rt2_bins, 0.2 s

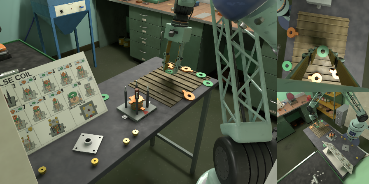R 524 -586 72, 4 19 -98, 98 -20 0, 55. Base. Camera 57 509 693, 44 -71 -55, -85 -53 0

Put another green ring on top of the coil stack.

0 129 154 156 125 129 128 188 128 128 128
